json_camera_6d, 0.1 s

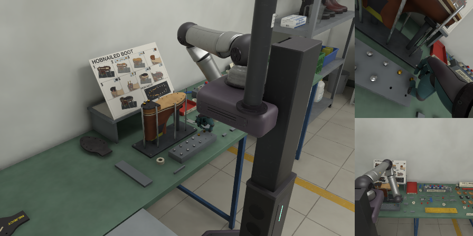R 137 63 1519, -2 86 51, -73 -37 58, 9, tips 18 30 106, 18 64 107, 6 43 74, -10 40 66, -21 39 60. Base. Camera 846, 0 -87 -49
{"arm": {"position": [0.137, 0.063, 1.519], "rotation": [-0.685, 0.360, -0.633, -0.728, -0.365, 0.580], "gripper": 0.009, "thumb": [0.018, 0.030, 0.106], "index": [0.018, 0.064, 0.107], "middle": [0.006, 0.043, 0.074], "ring": [-0.010, 0.040, 0.066], "little": [-0.021, 0.039, 0.060]}, "base": [0.000, 0.000, 0.000]}

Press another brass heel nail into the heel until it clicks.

{"arm": {"position": [0.138, 0.071, 1.524], "rotation": [-0.686, 0.361, -0.631, -0.727, -0.366, 0.581], "gripper": 0.002, "thumb": [0.018, 0.035, 0.106], "index": [0.019, 0.059, 0.107], "middle": [0.006, 0.043, 0.073], "ring": [-0.010, 0.040, 0.066], "little": [-0.021, 0.039, 0.060]}, "base": [0.000, 0.000, 0.000]}
